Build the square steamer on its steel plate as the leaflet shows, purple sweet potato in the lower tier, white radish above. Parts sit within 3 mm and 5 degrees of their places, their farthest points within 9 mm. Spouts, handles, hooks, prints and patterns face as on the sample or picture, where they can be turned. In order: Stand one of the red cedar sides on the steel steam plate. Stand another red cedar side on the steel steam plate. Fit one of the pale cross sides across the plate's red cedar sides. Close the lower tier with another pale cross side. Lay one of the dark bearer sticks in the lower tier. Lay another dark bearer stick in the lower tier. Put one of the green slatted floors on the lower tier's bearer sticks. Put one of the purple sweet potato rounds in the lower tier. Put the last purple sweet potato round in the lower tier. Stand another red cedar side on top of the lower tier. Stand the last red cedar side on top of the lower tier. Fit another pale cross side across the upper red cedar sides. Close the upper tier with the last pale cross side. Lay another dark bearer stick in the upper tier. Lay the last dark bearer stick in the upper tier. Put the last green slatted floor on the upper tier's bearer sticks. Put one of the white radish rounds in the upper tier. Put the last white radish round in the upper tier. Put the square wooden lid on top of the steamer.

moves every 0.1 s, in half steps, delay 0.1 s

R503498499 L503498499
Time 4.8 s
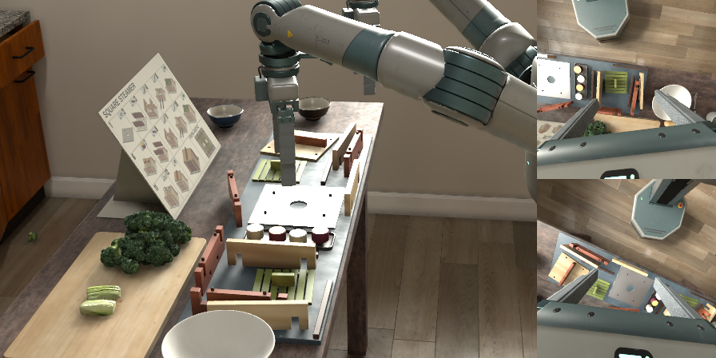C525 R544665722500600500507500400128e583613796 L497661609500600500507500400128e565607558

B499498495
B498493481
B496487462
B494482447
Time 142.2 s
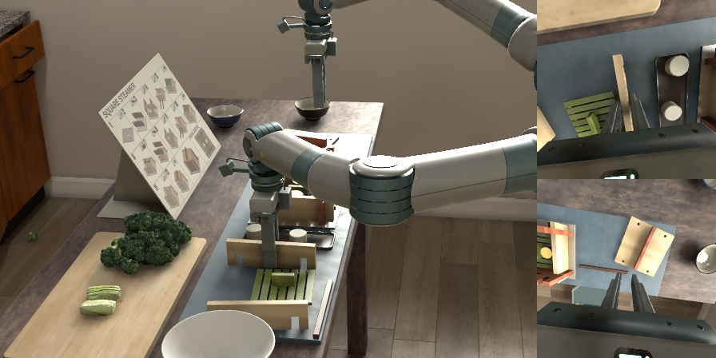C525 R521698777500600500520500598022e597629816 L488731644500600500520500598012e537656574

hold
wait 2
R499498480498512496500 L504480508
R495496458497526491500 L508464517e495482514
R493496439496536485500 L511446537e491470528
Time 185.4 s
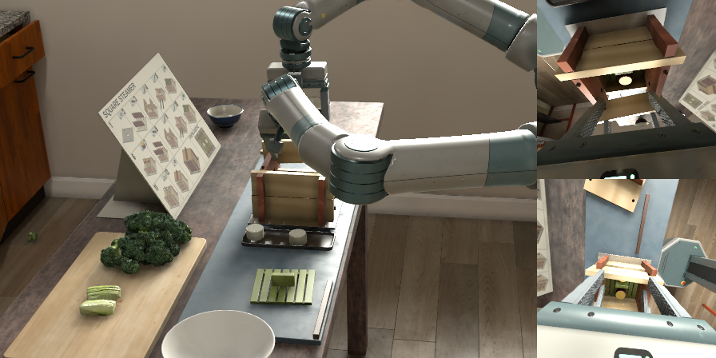C525 R508697725504600499598496479100e572617778 L506703714513579560402500521100e530655595

L517472497
L528482495
L534494492
L536502493e503494488
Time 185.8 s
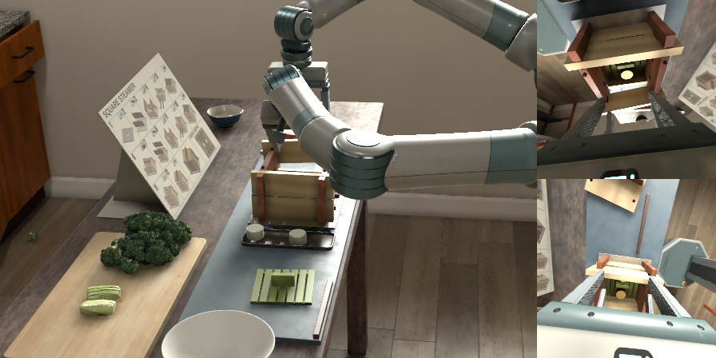C525 R508697725503600499598497479100e572617778 L509699713513579560402500521100e531653593

L528514495
L517522497
L507530500
L500530500
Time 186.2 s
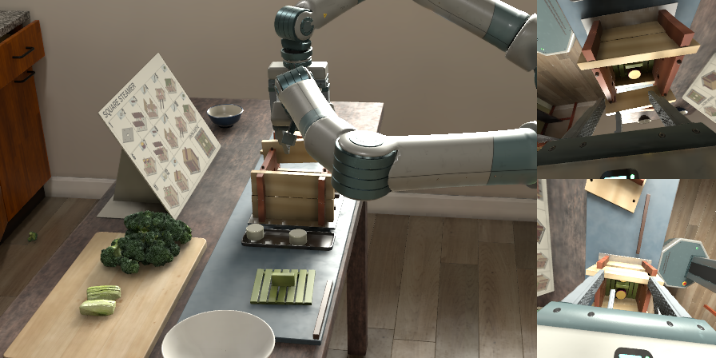C525 R508697725503600499598497479100e572617778 L514701713512579560402500521100e531654591

L497522501
L494512501
hold
L496500502
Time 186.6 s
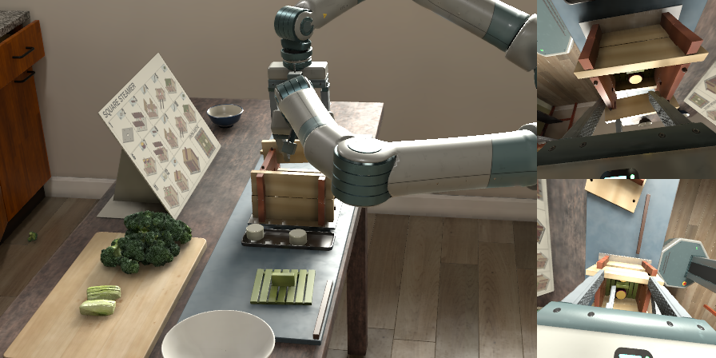C525 R508697725503600499598497479100e572617778 L513705713513579560402500521100e531656591

hold
L496498502
hold
L494498501
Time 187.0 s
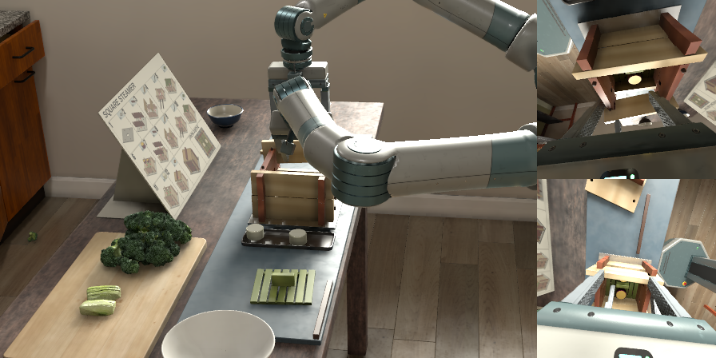C525 R508697725503600499598497479100e572617778 L512705713513579560402500521100e531656592

hold
L494498501
R502516501
hold
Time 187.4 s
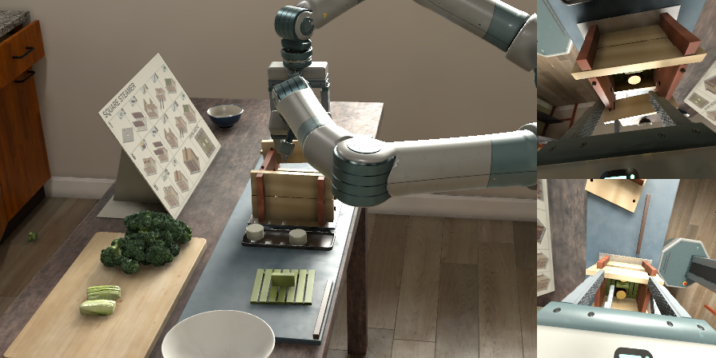C525 R508697725502600499598498479100e572617778 L512705713513579560402500521101e531656592

hold
L496498502
hold
L493498503
hold
R502518501
R499504502 L497500501
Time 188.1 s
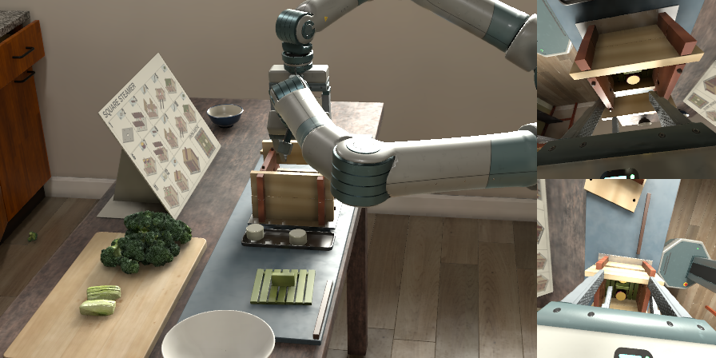C525 R509699725502600500598498479101e573617778 L511705713514579560402501521100e531656593

hold
R499504502 L494500501
hold
hold
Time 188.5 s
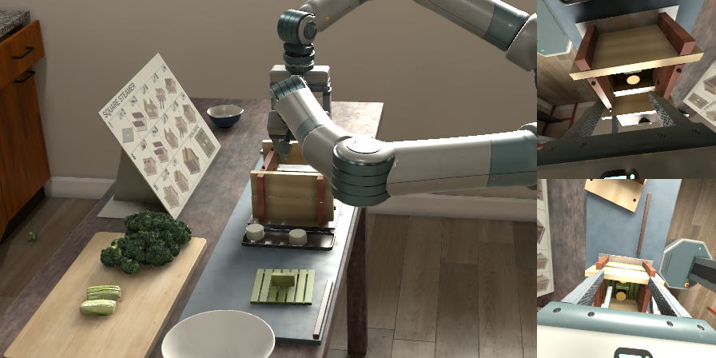C525 R509699725501600500598499479101e573617779 L511705713514579560402501521101e531656593

hold
R499510502 L501500498
R499516502 L506500499
R499522502 L508494498
R499526502 L510486500
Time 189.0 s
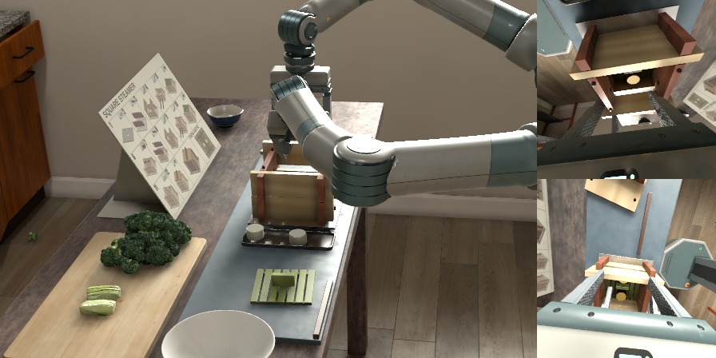C525 R509700725501600500598499479101e572617779 L512705713513579560402500521100e531656592

R499526502 L508478498
R499528502 L506472499
R502524501 L504472501
R502530501 L502474501e500482507
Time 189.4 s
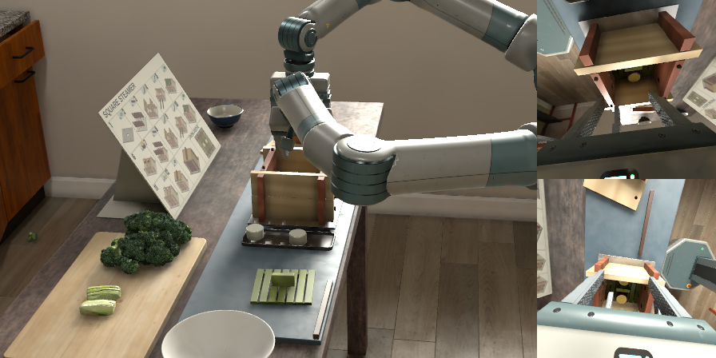C525 R508703725500600500598500479100e572619779 L513701713513579560402500521100e531654592

L502484501e501488503
hold
hold
hold
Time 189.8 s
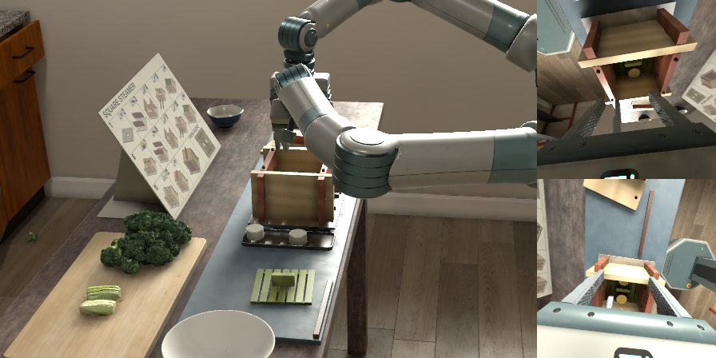C525 R508703725500600500598500479100e572619779 L513699713513579560402500521100e531652592

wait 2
L497500501
L496500502
hold
L499500502
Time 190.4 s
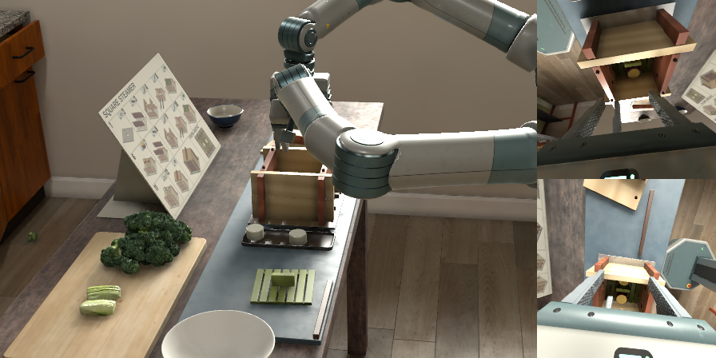C525 R508703725500600500598500479100e572619779 L512699713513579560402500521100e531652592

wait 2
R502516501
R502500501
R502488501 L500500500
R502480501
R503478499
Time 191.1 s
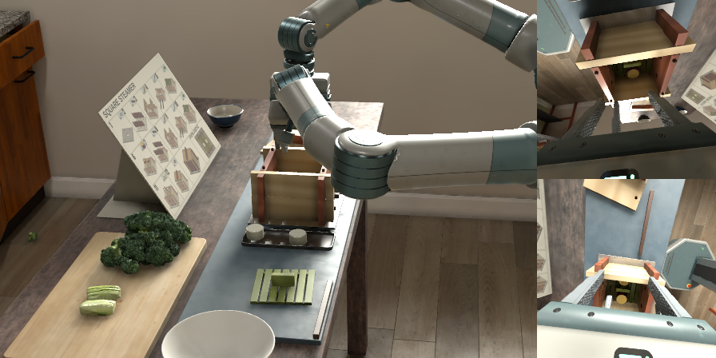C525 R508703725500600500598500479100e572618779 L512699713513579560402500521100e531652592

R506484499
hold
hold
hold
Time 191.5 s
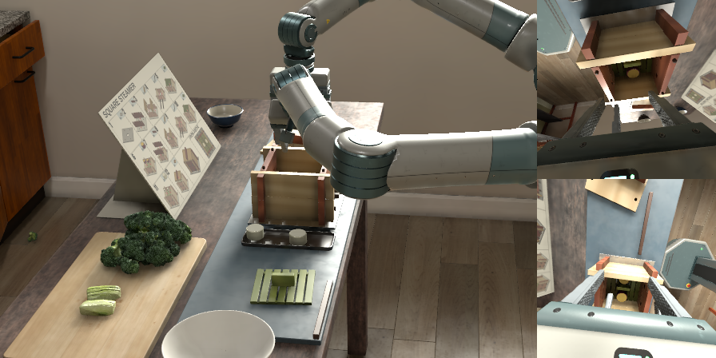C525 R508701725500600500598500479100e573617779 L512699713513579560402500521100e531652592

R507478504 L496488485497492501500
R515460510 L490476469492482502500
R537454527 L484474448486470503500
R556474542 L482482437484462502500
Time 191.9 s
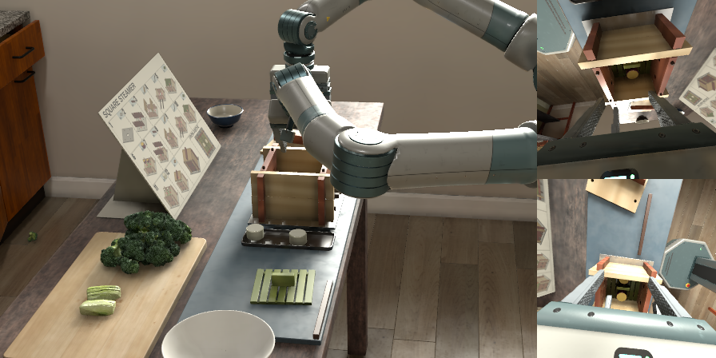C525 R509697726500600500598500479100e575614781 L511697710509580559401500515100e533648589

R558522546 L478492432483458500500e520454463
R550568541500502500460e517520546 L477496431481458499460e520454467
R533604527501502498460 L475498430481458499460e518456476
R519614518501500498460 L476498428481458497462e517462478
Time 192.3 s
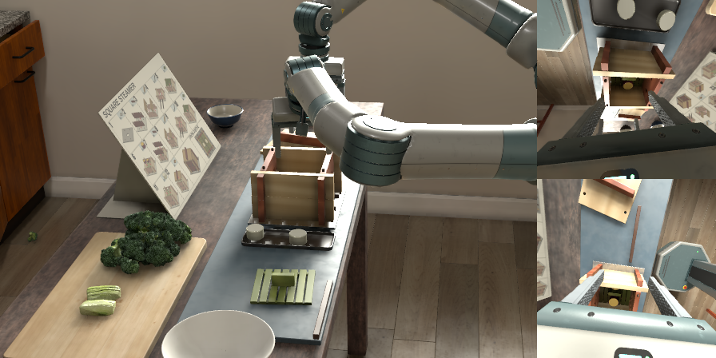C525 R518701733499600500598501479083e580616790 L507695698495586551400500490073e537640582

R512608508500500500460 L479498428482458495500e516466480
R508594503500500500464 L480498426482458495500e516468484
R506574502 L482496427482458495500e515470486
R504556501 L482496427483458493500e513474487
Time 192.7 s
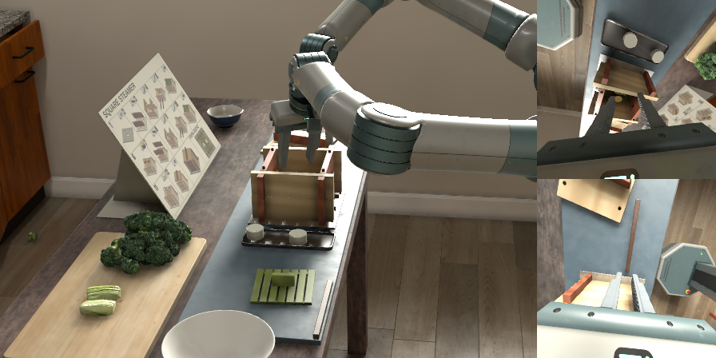C525 R520720735500600500598500479023e576623791 L503695685486591539406500465051e540634578

R503532499 L482496427484458492500
L484496427484456492500
L484498427485456490500
L486496428485458490500
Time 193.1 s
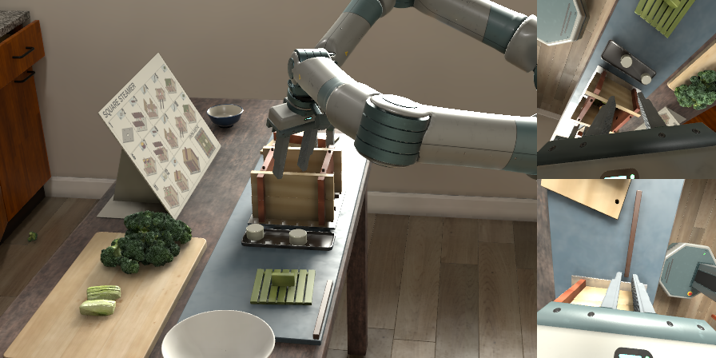C525 R520726735500600500598500479023e575626791 L499695673482595526419500442051e542630575

L485496429485458487500
R502498501 L485496429486458485500e507484500
L485496429487458487500e506486499
L488494429488458485500e507488497
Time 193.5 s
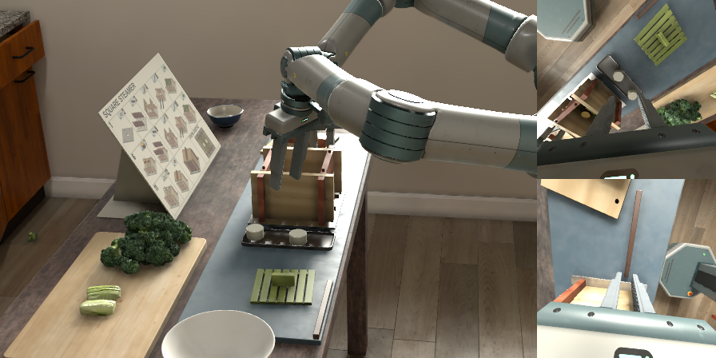C525 R520726735500600500598500479023e575626791 L496694660485598514436501423051e544627574

L488494429490458486500
L489496430491458484500
L487498431491458484500
L489502434491458484500
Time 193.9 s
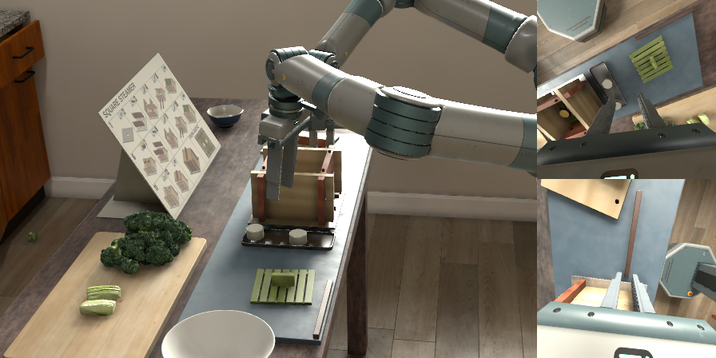C525 R520726735500600500598500479023e575626791 L494694648491600505458501409051e545626572

L490514443493464486500
L494522455495472489500
L498520474497484493500
L501510488
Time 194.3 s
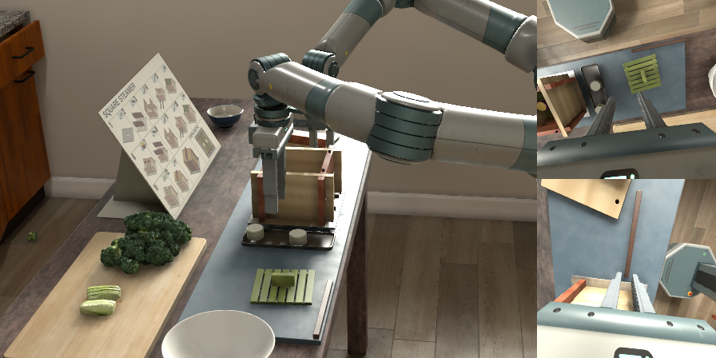C525 R520726735500600500598500479023e575626791 L492697638499600501477500403051e545629570

hold
hold
hold
hold
hold
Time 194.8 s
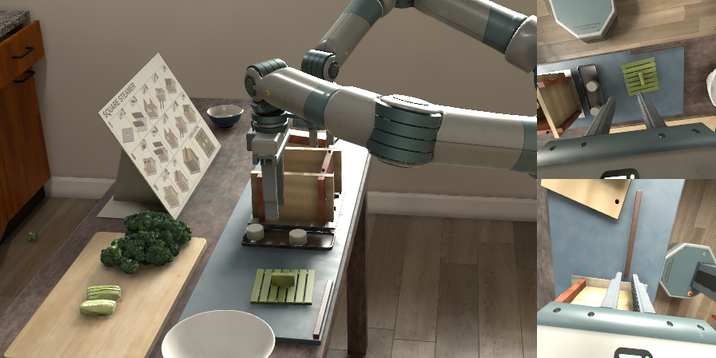C525 R520726735500600501598500479023e575626791 L492698637500600500479500402051e545629570

L504496501
hold
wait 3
R503508499
R503518499497500501500
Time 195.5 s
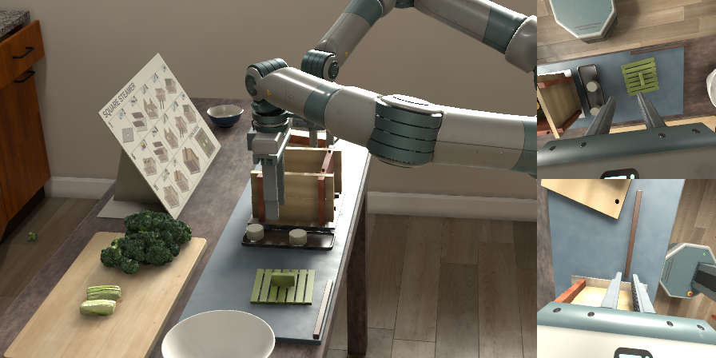C525 R520726735500600500598500479023e575626791 L492697637500600500479500402051e545629570

R503526499
R503528499
R503524499
R503518499
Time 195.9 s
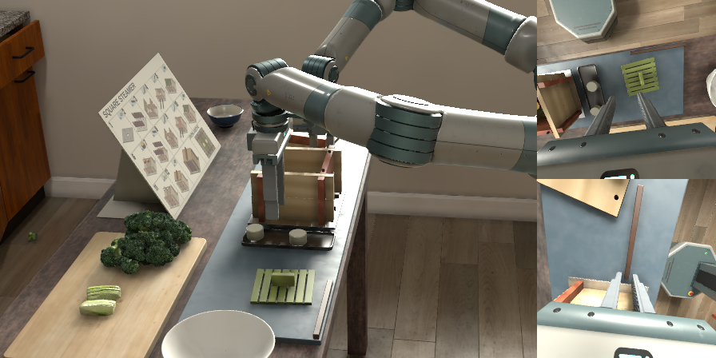C525 R520730735500600499598500478023e574629791 L492697637500600500479500402051e545629570

hold
hold
hold
R502498501500500500477
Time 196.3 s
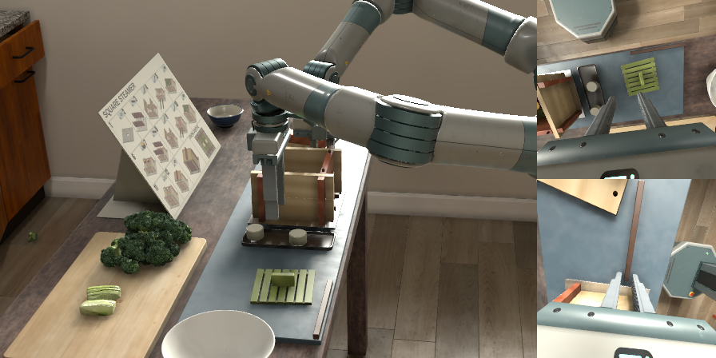C525 R520732734500600499598500479023e574629791 L492697637500600500479500402051e545629570

hold
hold
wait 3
R504480501
R504456501
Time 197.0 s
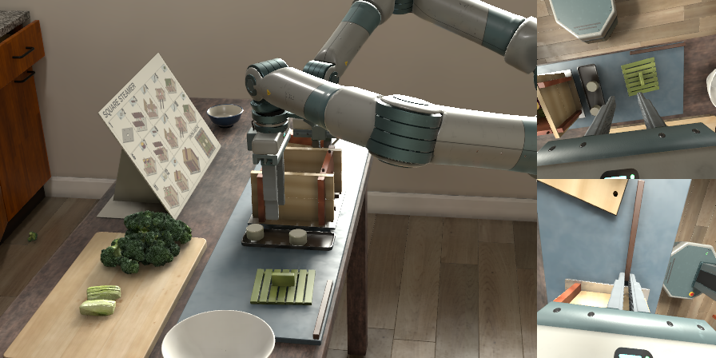C525 R520732735500600499598500479010e574629791 L492697637500600500479500402051e545629570

R502426501
R502406501
R502388501
R506374499500498500500
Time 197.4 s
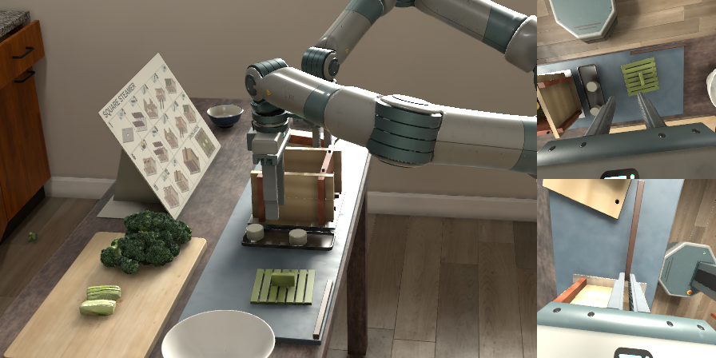C525 R520720735500600499598500479010e578622792 L492697637500600500479500402051e545629570

R514374490500490500500
R526386479500480500500
R542418466500468500500
R554448456501460498500e511470488
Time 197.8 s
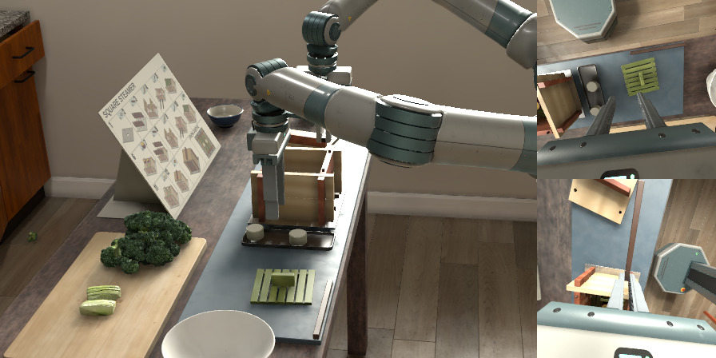C525 R523699732499600499599500486010e583613792 L492697637500600500479500402051e545629570

R560476451501454498500
R562490448501452498500
R562498448500452500500
R562500448498452499500
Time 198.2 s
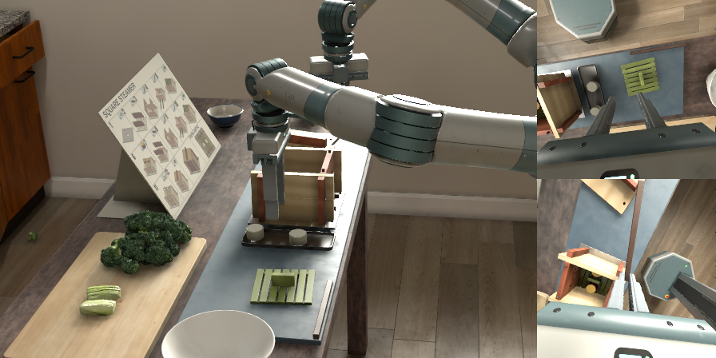C525 R532695724500600500599500513010e584610790 L492697637500600500479500402051e545629570

R562502448498452499500
R562502448498452499500
R562502448500452500500
R562502448500452500500
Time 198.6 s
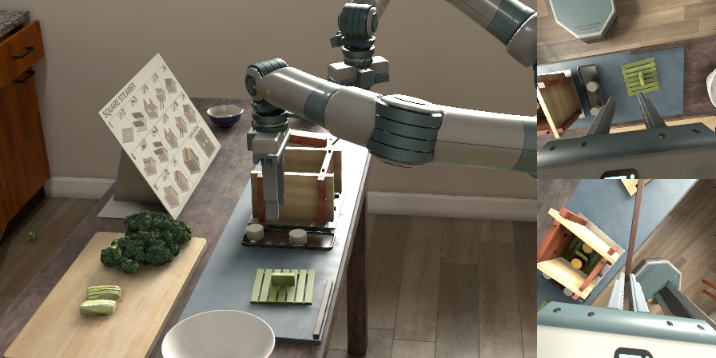C525 R543695715500600500591500541010e582609787 L492697637500600500479500402051e545629570

R562502448500452500500
R564502449500454500500
R562502448498454499500
R562502448498452499500
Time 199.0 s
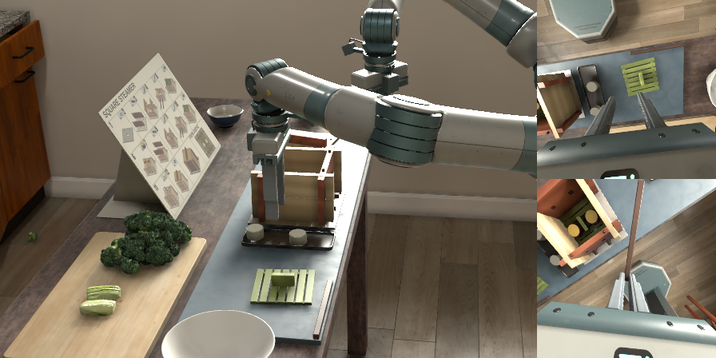C525 R553696705500600500576500565010e580608783 L492697637500600500479500402051e545629570

R562504448499452497500e481498463
R564504449500452500500e481496461 Le498496506
R561504449500452500500e480498458
R562504448500452500500
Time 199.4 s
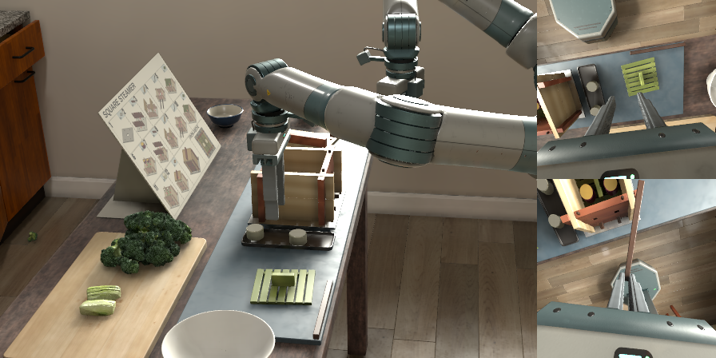C525 R564697696500600500554500584010e577607776 L492697637500600500479500402051e545628571

R562510448500452500500 L503496502
R560522451498454499500
R545556465498466499500
R525586481498480499500
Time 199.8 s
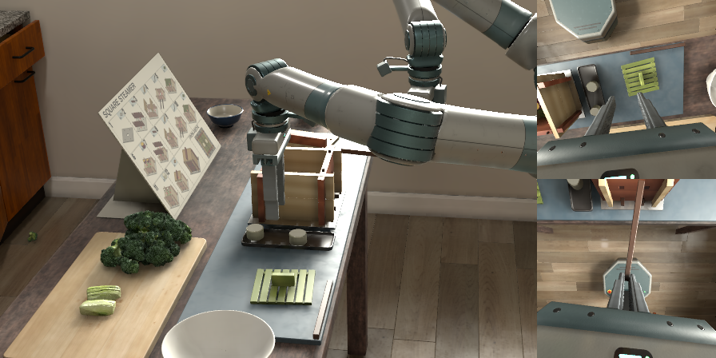C525 R574699687500600500528500596010e572609767 L492697637500600500479500402051e545628571

R495590497500490500500
R472572505500494500500
R460540509
R462518510
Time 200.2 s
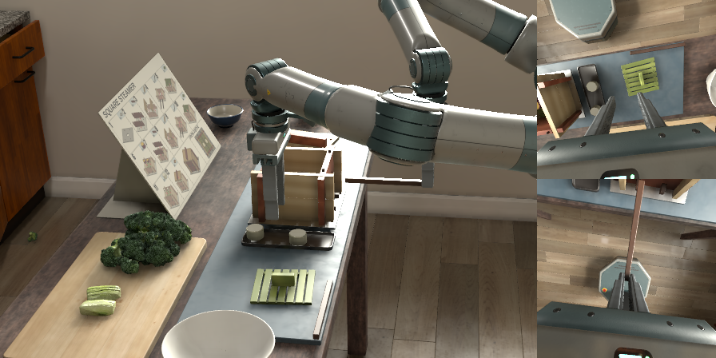C525 R572714686501600501521499598010e567618765 L492697637500600500479500402051e545628571

R473502508
hold
hold
hold
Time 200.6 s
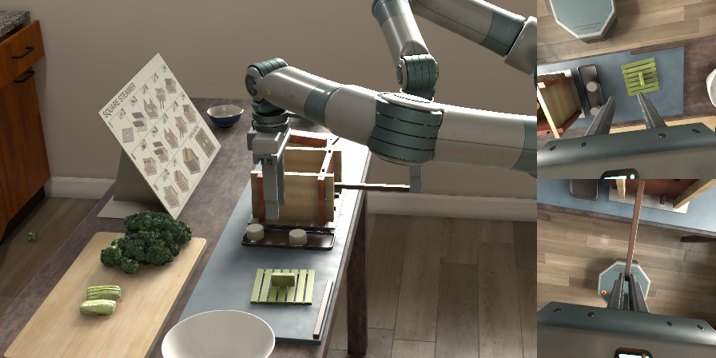C525 R568715687501600500521499598010e567619767 L492697637500600500479500402051e545628571

hold
R501498503
R496498502
R491496503
R489496505
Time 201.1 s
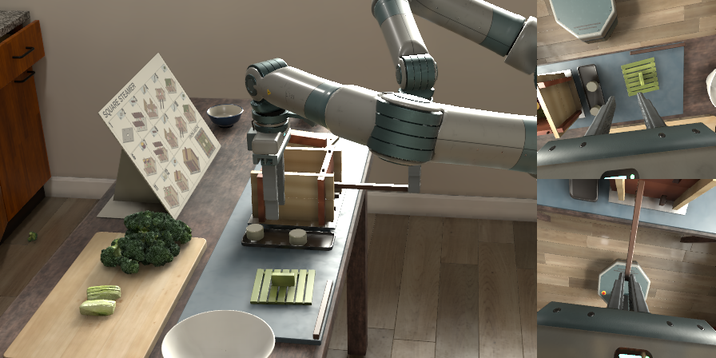C525 R567715687501600500521499598010e567619767 L492697637500600500479500402051e545628571

R489498505
R489498505
R488498504
R491498503
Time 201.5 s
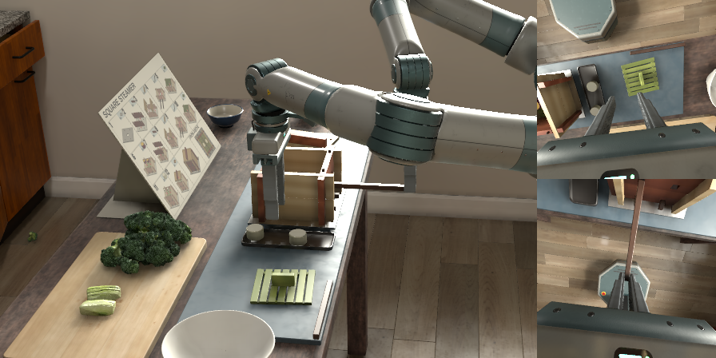C525 R565714688501600500521499598010e567620768 L492697637500600500479500402051e545628571

hold
hold
hold
R499498502
R482498505
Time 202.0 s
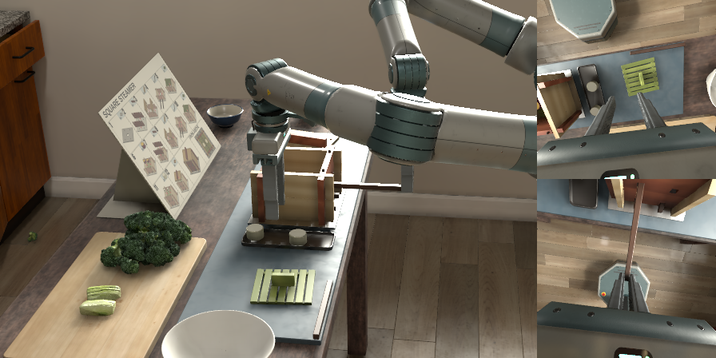C525 R564715688501600500521499598010e567620768 L492697637500600500479500402051e545628571

R462498510
R439498515e498514513
R423498518e497516512
R412498520
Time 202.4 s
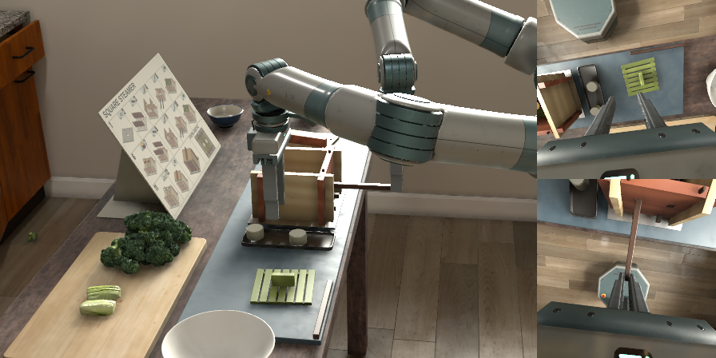C525 R554714690501600500521499598010e566622770 L492697637500600500479500402051e545628571

R408498522
R413498521
R424498519
R442498514
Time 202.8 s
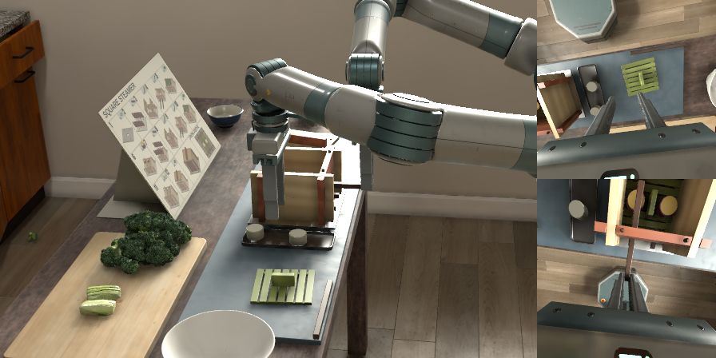C525 R539714693501600500521499598010e565626771 L492697637500600500479500402051e545628571

R460498509
R477498506
hold
hold
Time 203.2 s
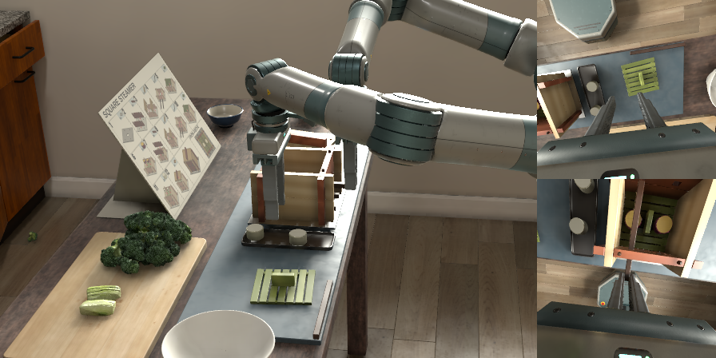C525 R533715694501600500521499598010e564628770 L492697637500600500479500402051e545628570

hold
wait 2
R501496503
R496496502
R493496503
